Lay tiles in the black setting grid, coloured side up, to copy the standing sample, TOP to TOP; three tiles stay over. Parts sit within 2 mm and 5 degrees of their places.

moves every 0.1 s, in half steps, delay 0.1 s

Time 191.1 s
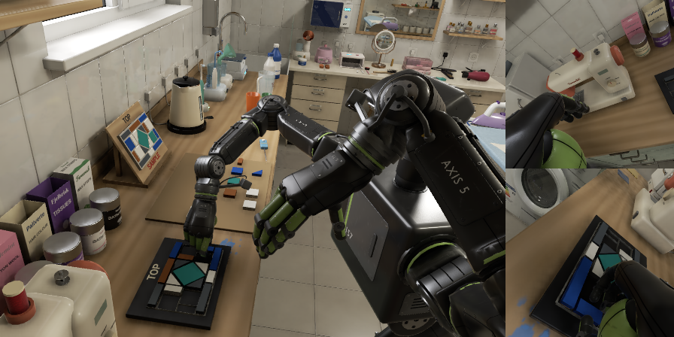C529 R484676456501600503488504401010t518530607i518565608m506544573r490540563l479539558e526605537 L526584361500600500598499521096t515512623i521394624m504394625r487393622l472396602e577570303

Rr500500502
R503492500t499489500i499512500r500500502
R503482500t498489501
R504474514500508500500t498491501i499509500
R508470540500522500500t499496500
R513474570500534500500t500498499
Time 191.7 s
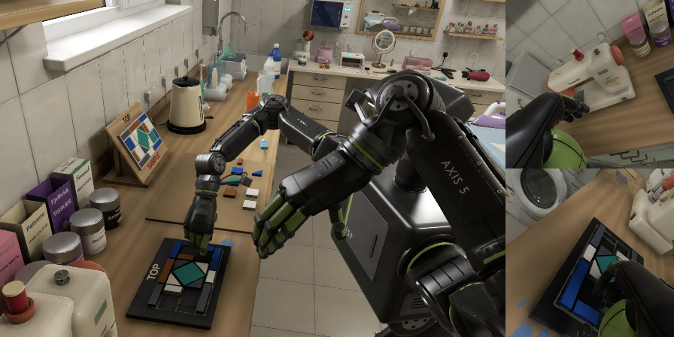C529 R484673458501600503486504401026t516519608i516576608m506544574r490540566l478539559e528604538 L526584361501600500598499521096t515512623i521394624m504394625r487393622l472396602e577570303

R515480592499544502500
R517486609500550500500
R517490615500554500500
R517492615502558501500
R516494616502558501500
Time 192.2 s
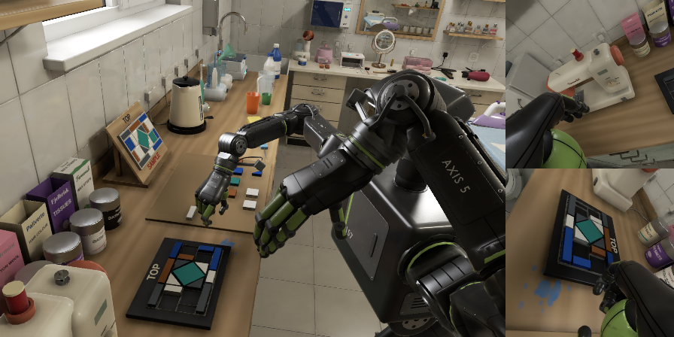C529 R488668483502600502446502416028t516517607i516576608m506544574r490540566l479539559e556615552 L526584362500600500598500521096t515512623i521394624m504394625r487393622l472396602e577570303

R518498618501556498500
R517500619501556498500e593542493
R515502618503558500500e584540489
R515504618502558501500e571528486
R516508616503556500500e558518485
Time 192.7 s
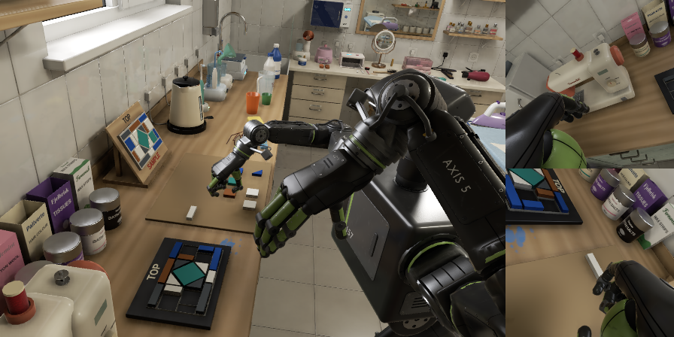C529 R494668516502600501410502457028t516517607i516576608m506544574r490540566l479539559e584628551 L527584362500600500598500521096t515512623i521394624m504394625r487393622l472396602e577570303

R516510611501554498500e547514487
R511512597500548500500e534508489
R510514580502540501500e523510491
R507516558503528500500
R504518537501518498500
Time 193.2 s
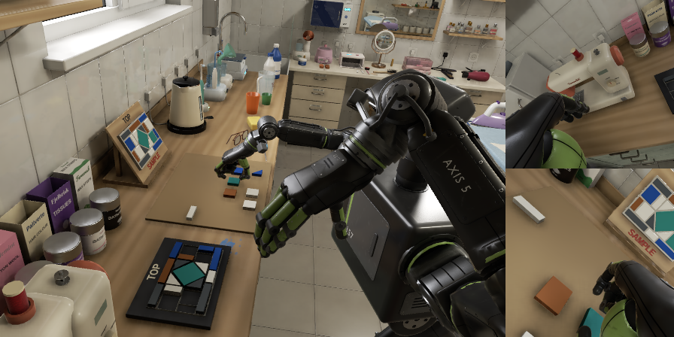C529 R498671544502600500400502504028t516517607i516576608m506544574r490540566l479539559e596633548 L527584362500600500598500521096t515512623i521394624m504394625r487393622l472396602e577570303

R502514520501510498500
hold
hold
R498498496502500501500
hold
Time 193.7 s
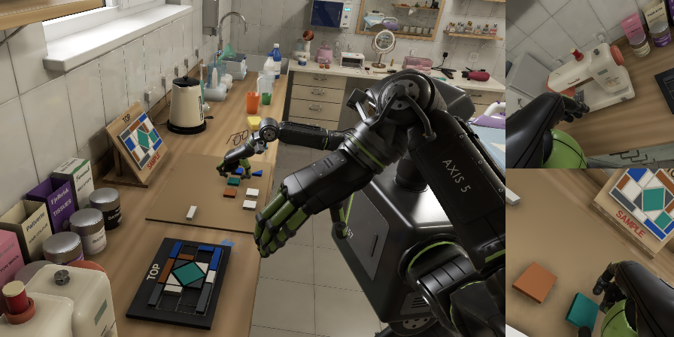C529 R499675550502600500401502513028t516517607i516576608m506544574r490540566l479539559e598633547 L527584362500600500598500521096t515512623i521394624m504394625r487393622l472396602e577570303

hold
R500510497
R500520497
R500514497
hold
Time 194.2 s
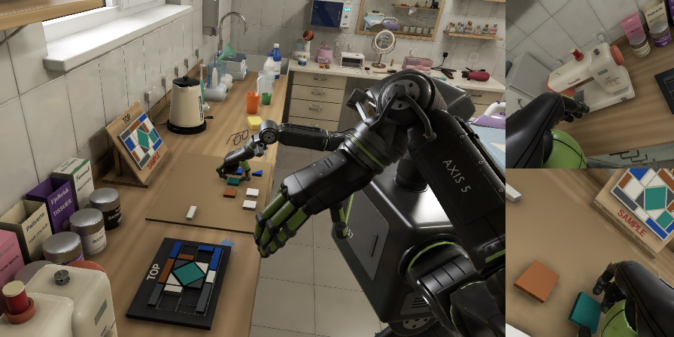C529 R499677550502600501401502513028t516517607i516576608m506544574r490540566l479539559e598633547 L527584362500600500598500521096t515512623i521394624m504394625r487393622l472396602e577570303

hold
hold
hold
R500498497
R498498496
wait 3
Rt500505500i500495500
hold
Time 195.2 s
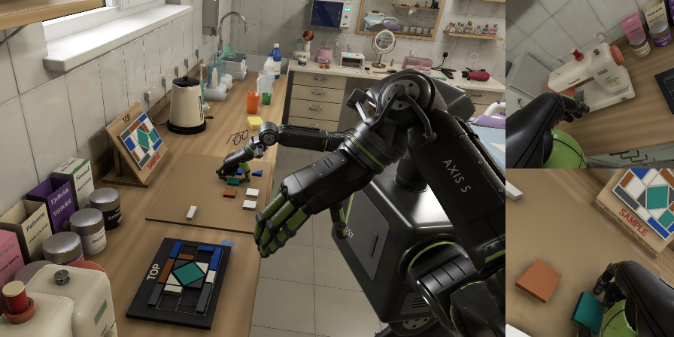C529 R499678549502600501401502513028t516518607i516576608m506544574r490540566l479539559e598633547 L527584362500600500598500521096t515512623i521394624m504394625r487393622l472396602e577570303

Ri501495500
Rt501501500i501495500
Rt500499499i500498499
Rt500502499i500497498m500500498r500500498l500500498
Rm500500497r500500497
Rt500505499i500496499m500500497r500500497l501500497
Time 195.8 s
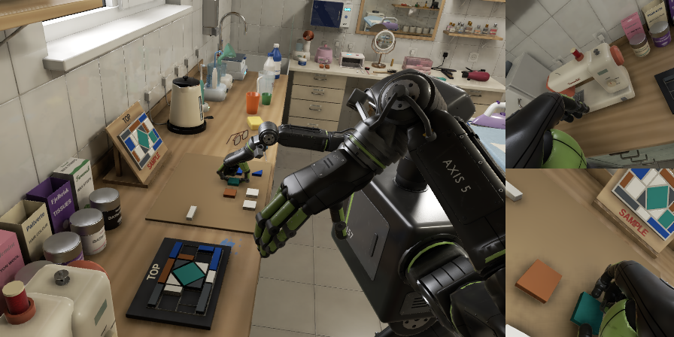C529 R499678549502600501401502513022t516521606i517571607m506544573r490540565l478539558e598633547 L527584362500600500598500521096t515512623i521394624m504394625r487393622l472396602e577570303

Rt500505499i501494499m500500497r500500497
Rm500500497r500500497l501501498
Rt500506498i501493498m500500497l500501498
Rt500507498i501492498m500500497r500501498l500501498
hold
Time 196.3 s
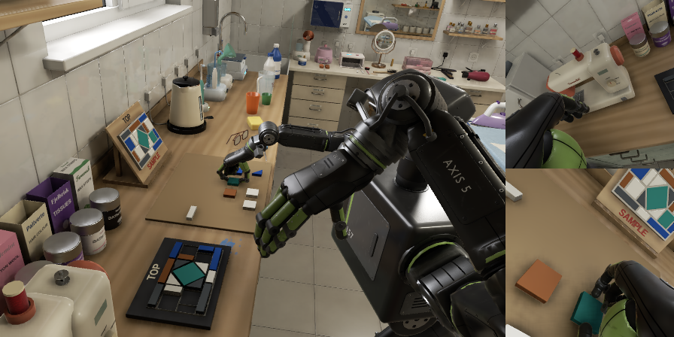C529 R499677549502600501401502513021t516521607i517571608m506544568r490540561l479540555e598633547 L527584362500600500598500521096t515512623i521394624m504394625r487393622l472396602e577570303

R499494494t501508497i502491497m500500497r500501498l500501498
R497482487
R493472471t501509497i502490496m500501497r500501498l500501498e492498504
R489466447e485498506
R485466421i501490496r499501498l500501498e474494510
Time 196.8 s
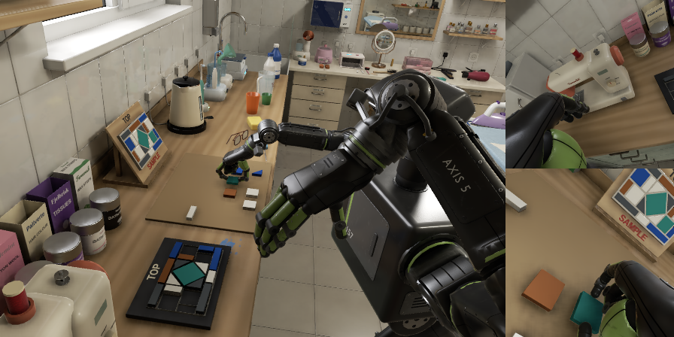C529 R498674545502600501401502513022t517521607i518571608m506545564r490542558l478541552e597632548 L527584362500600500598500521096t515512623i521394624m504394625r487393622l472396602e577570303

R481470400498500499500e457486514
R478476384e444482519
R480482376e428476519
R480486373499498502500e411464515
R480490373e390450508
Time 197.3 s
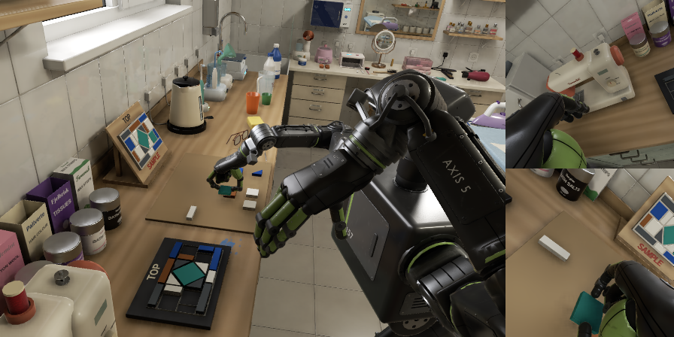C529 R492667516501600501401501513022t517521607i517571608m506545563r490542556l478542551e583628552 L527584362500600500598500521096t515512623i521394624m504394625r487393622l472396602e577570303

R481492371e370442498
R484494371498500499500
R484498374
R485502372
R486504375
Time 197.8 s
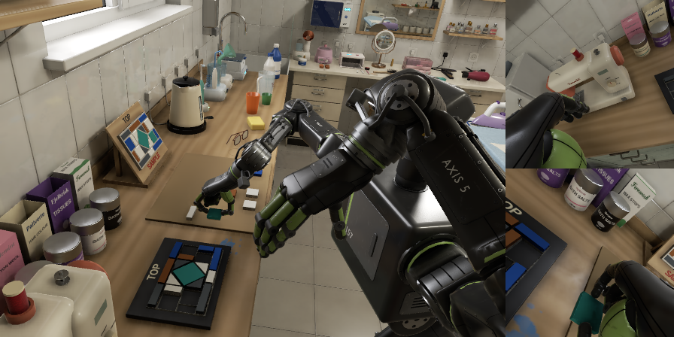C529 R486666481500600501401500512022t517521607i517571608m506545563r490542556l478542551e547610549 L526584362500600500598500521096t515512623i521394624m504394625r487393622l472396602e577570303

R488506382
R491510394
R492512411
R496514435
R498516458
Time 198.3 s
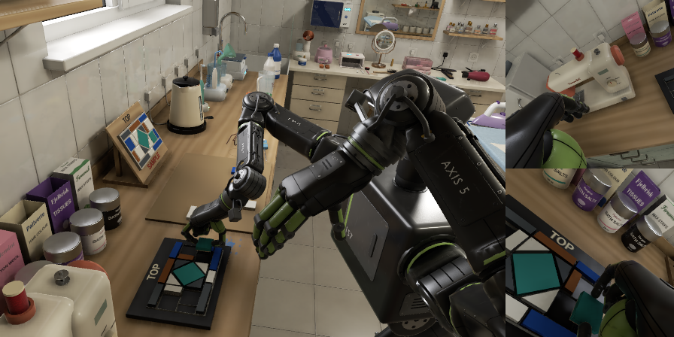C529 R482669452499600501401499512022t517521607i517571608m506545563r490542556l478542551e514599524 L526584361500600500598499521096t515512623i521394624m504394625r487393622l472396602e577570303

R499512479e481500472
R501504493
hold
hold
hold
hold
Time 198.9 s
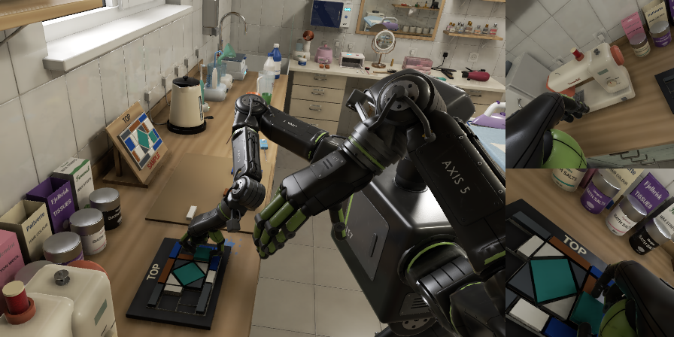C529 R482671447499600500401499512022t517521607i517571608m506545563r490542556l478542551e508599517 L526584361500600500598499521096t515512623i521394624m504394625r487393622l472396602e577570303

hold
R503498505
hold
R503498503
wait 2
R503506500
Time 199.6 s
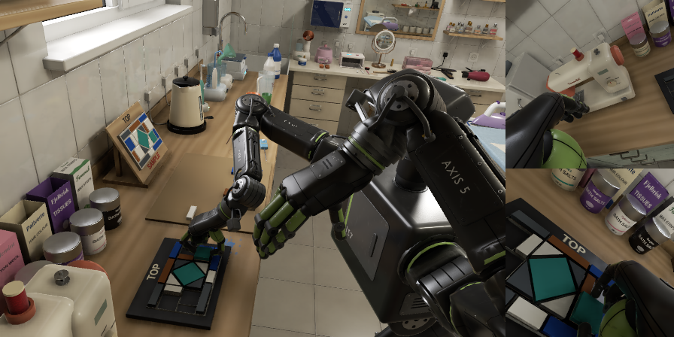C529 R482671448499600500401499512022t517521607i517571608m506545563r490542556l478542551e509599518 L526584361500600500598499521096t515512623i521394624m504394625r487393622l472396602e577570303

R503512500499498502500
R502512501
R502508501
Rt499509497r500501499
hold
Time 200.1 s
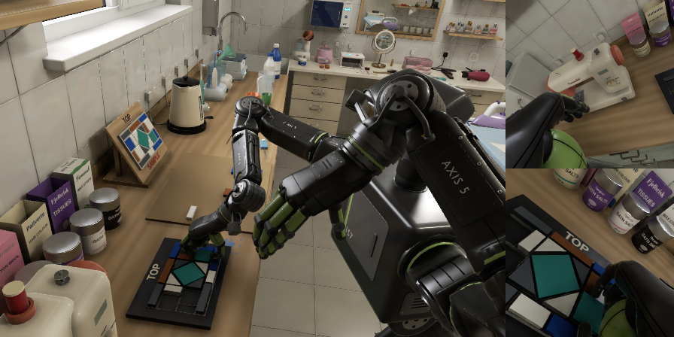C529 R482674448499600500401499511022t517521607i517571608m506545563r490542556l478542551e509601518 L526584361500600500598499521096t515512623i521394624m504394625r487393622l472396602e577570303

hold
Rt500504499i501495498
Rt501500500i500499500
Rt501498500i500502500
Rt499496500i500504500
